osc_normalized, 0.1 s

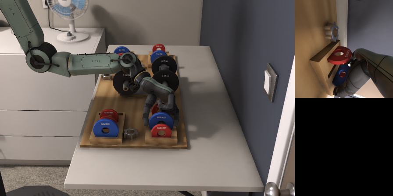R 459 -508 61, -44 -69 -58, 84 -54 0, 58, tips 20 2 149, 20 106 150, 8 52 90, -14 48 80. Base. Camera -144 -1385 738, 46 75 -48, 85 -52 1

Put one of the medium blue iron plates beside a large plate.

[0.000, 0.000, 0.000, 0.000, 0.000, 0.000, 0.31, 0.006, 0.077, -0.006, 0.012, -0.070, -0.006, 0.000, -0.006, -0.013, 0.000, 0.000, -0.012, 0.000, 0.000, 0.000]
